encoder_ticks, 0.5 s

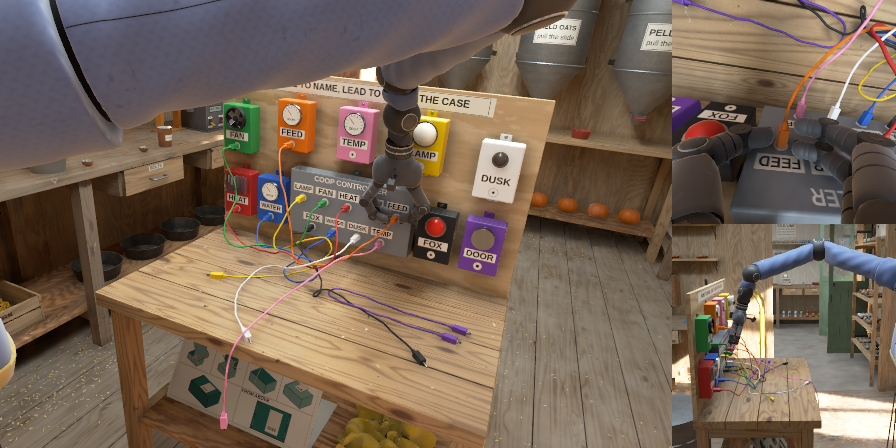R joints 112 39 -122 91 -59 7 40, 923 -285 165, 25 6 -96, -23 97 0, 21, tips 0 -23 158, 15 20 159, -15 21 159. Torso joints 722. Base. Camera -7 -683 542, 80 48 -37, 54 -84 8
3324,2487,656,3087,1375,2128,2499,21,0,-23,158,15,20,159,-15,21,159,722,0,0,2048

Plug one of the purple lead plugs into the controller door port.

3348,2518,647,3126,1360,2117,2548,35,0,-30,160,15,28,160,-15,28,160,722,0,0,2047
